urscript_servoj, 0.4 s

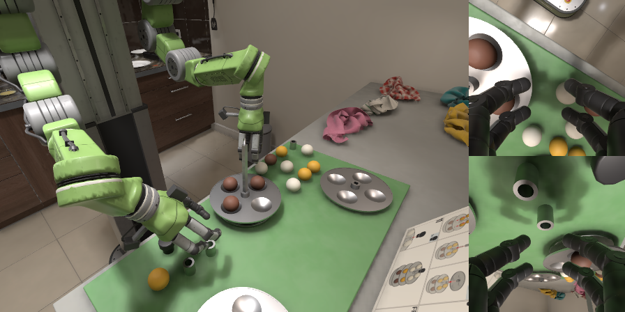R joints 7 -6 51 53 73 -111 -131, 557 -104 92, 17 59 -79, -96 28 0, 34, tips 18 -25 147, 18 25 147, -18 26 147, -18 -25 147. L joints -4 -29 80 53 48 -131 -8, 457 169 107, 0 0 -100, -50 87 0, 36, tips 19 26 146, 18 -26 146, -18 -26 146, -18 26 146. Torso joints 817. Base. Camera 852 -306 503, -59 60 -55, 73 68 -3
servoj([0.1243, -0.0987, 0.8855, 0.9316, 1.2785, -1.9358, -2.2949]) # right
rq_move(186) # right
set_thumb([0.018, -0.025, 0.147]) # right
set_index([0.018, 0.025, 0.147]) # right
set_middle([-0.018, 0.026, 0.147]) # right
set_ring([-0.018, -0.025, 0.147]) # right
servoj([-0.0726, -0.5131, 1.4036, 0.9295, 0.8380, -2.2897, -0.1384]) # left
rq_move(182) # left
set_thumb([0.019, 0.026, 0.146]) # left
set_index([0.018, -0.026, 0.146]) # left
set_middle([-0.018, -0.026, 0.146]) # left
set_ring([-0.018, 0.026, 0.146]) # left
set_torso([0.817])
set_base([0.000, 0.000, 0.0000])

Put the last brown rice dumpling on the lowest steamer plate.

servoj([0.0517, -0.5403, 1.4634, 0.8605, 0.7965, -2.2360, 0.2249]) # left
set_index([0.018, -0.025, 0.146]) # left
set_base([0.000, 0.000, 0.0001])
